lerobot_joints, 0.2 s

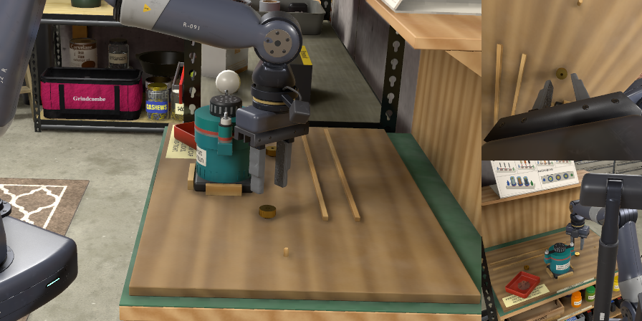R joints -30 33 69 0 78 -132, 489 250 75, 0 -1 -100, -30 -96 1, 38. Torso joints 405. Camera 1040 -715 525, -50 79 -35, 84 54 3
{"j1.pos": -30.4, "j2.pos": 33.4, "j3.pos": 69.1, "j4.pos": -0.4, "j5.pos": 77.9, "j6.pos": -132.4, "grip.pos": 35, "t1.pos": 404.7}

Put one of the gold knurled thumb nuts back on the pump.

{"j1.pos": -30.4, "j2.pos": 33.6, "j3.pos": 69.3, "j4.pos": -0.4, "j5.pos": 77.6, "j6.pos": -133.5, "grip.pos": 35, "t1.pos": 404.7}
